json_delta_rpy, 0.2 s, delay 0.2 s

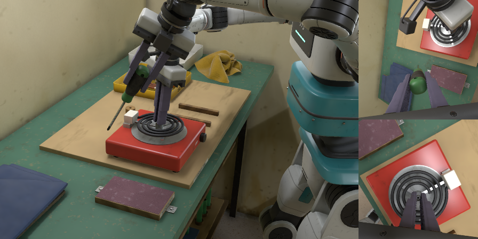R 517 41 109, 9 5 -99, 51 -86 0, 10. L 573 194 284, 45 -15 -88, -89 0 -45, 33. Base. Camera 510 1202 714, -4 -89 -46, -100 2 4

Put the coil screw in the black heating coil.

{"right": {"grip": 0.16}, "left": {"grip": 0.00}}
